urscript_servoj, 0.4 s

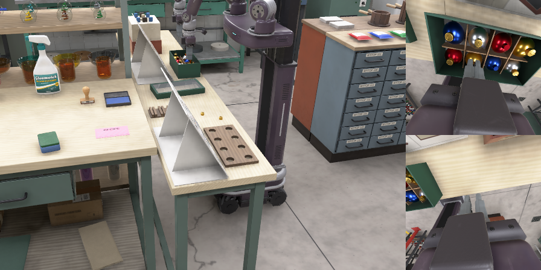R joints 36 15 48 96 -1 22 -35, 329 -387 132, 0 -1 -100, 0 -100 1, 13. L joints -46 38 32 85 0 25 46, 341 -102 86, 0 1 -100, -1 -100 -1, 4. Torso joints 794. Base. Camera 882 2032 841, -25 -84 -49, -96 27 2
servoj([0.6287, 0.2581, 0.8310, 1.6676, -0.0188, 0.3791, -0.6122]) # right
rq_move(219) # right
servoj([-0.8037, 0.6695, 0.5649, 1.4785, -0.0050, 0.4330, 0.7997]) # left
rq_move(243) # left
set_torso([0.794])
set_base([0.000, 0.000, 0.0000])

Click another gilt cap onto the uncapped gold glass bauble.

servoj([0.6288, 0.2602, 0.8303, 1.6655, -0.0187, 0.3805, -0.6124]) # right
servoj([-0.8113, 0.6924, 0.5687, 1.4642, -0.0054, 0.4211, 0.8077]) # left
rq_move(254) # left
